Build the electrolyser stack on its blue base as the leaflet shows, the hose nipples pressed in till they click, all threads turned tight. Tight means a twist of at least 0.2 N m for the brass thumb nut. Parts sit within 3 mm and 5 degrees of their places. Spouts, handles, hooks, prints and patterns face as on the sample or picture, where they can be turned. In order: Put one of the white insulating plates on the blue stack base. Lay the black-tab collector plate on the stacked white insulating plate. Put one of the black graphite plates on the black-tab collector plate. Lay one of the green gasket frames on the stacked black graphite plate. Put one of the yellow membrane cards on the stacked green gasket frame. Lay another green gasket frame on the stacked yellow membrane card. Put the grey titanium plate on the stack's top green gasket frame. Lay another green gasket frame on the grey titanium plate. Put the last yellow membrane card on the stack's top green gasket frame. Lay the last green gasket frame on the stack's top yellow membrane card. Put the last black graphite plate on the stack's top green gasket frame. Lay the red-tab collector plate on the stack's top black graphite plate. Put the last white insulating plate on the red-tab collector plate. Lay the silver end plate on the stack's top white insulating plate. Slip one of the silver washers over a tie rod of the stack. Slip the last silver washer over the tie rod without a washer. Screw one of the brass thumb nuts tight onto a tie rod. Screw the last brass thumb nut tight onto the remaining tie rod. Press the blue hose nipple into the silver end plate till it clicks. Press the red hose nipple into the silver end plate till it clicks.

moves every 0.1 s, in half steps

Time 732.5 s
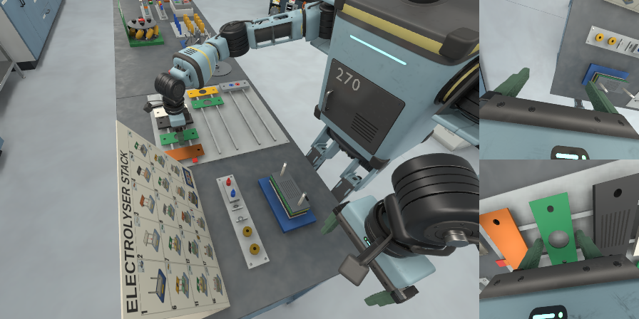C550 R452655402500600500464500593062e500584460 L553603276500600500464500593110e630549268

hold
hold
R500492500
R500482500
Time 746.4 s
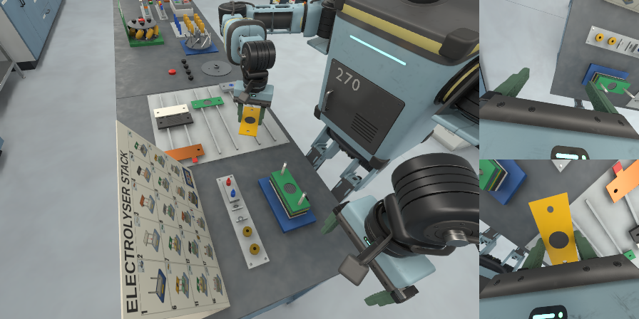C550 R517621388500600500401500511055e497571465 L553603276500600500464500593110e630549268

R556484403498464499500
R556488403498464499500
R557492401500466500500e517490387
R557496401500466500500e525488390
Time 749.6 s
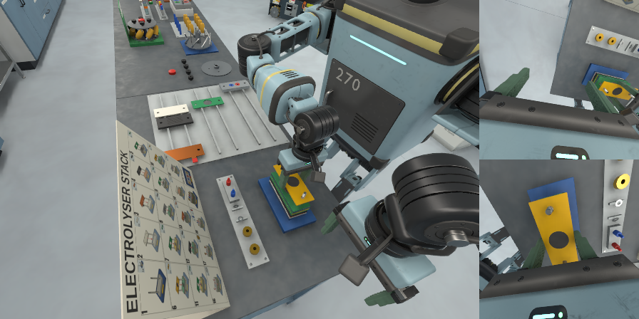C550 R546634339500600500407500464055e515576409 L553603276500600500464500593110e630549268

R498530499
R500518500
R500508500499500502510
hold
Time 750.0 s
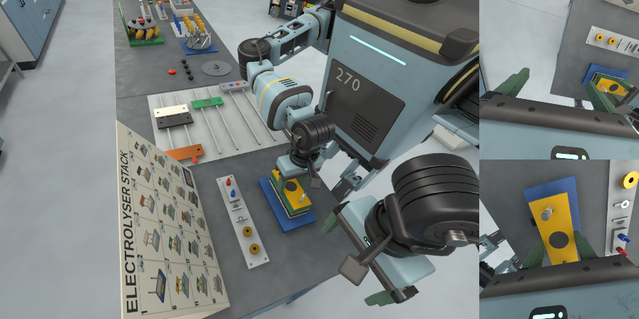C550 R546638338500600500407500464056e515578409 L553603276500600500464500593110e630549268

hold
hold
hold
hold
R500482500
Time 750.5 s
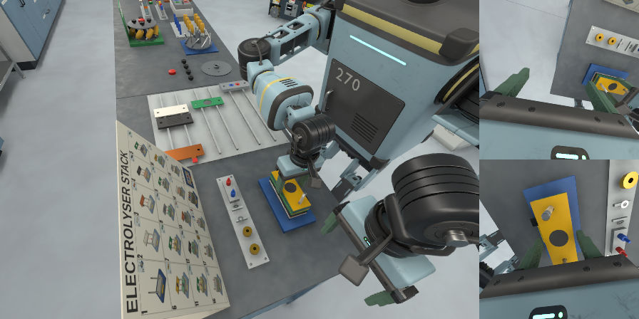C550 R546638339500600500407500464065e515578409 L553603276500600500464500593110e630549268

R499462502
R497434505
R491418516
R473432547501504498500
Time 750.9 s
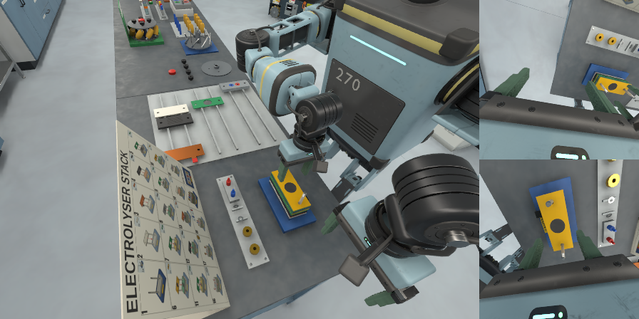C550 R544623341500600499406499465065e513572411 L553603276500600500464500593110e630549268

R456462579501510498500e452478571
R447488594500522500500
R446500596500532500500
R447510594503536499500
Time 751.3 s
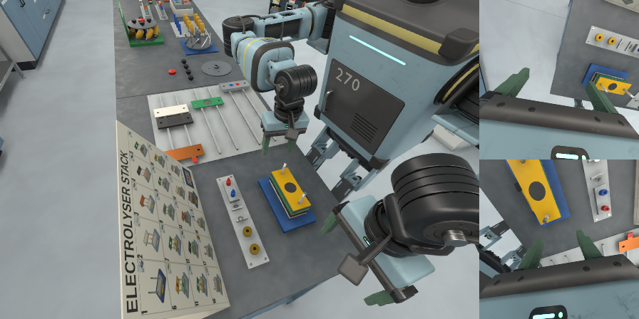C550 R533621361500600499402500482065e503570429 L553603276500600500464500593110e630549268

R449514591503538499500
R450520589501540498500
R448522590500540500500e484506604
R448522590500538500500
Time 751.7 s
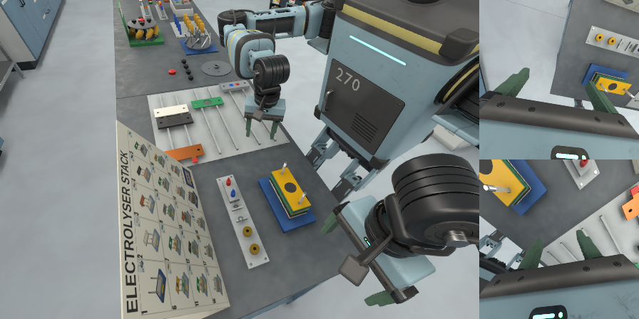C550 R522625380500600500401500511065e498573450 L553603276500600500464500593110e630549268

R448522590500538500500
R450524589501540498500
R450524589503540499500
R449524588502538501500
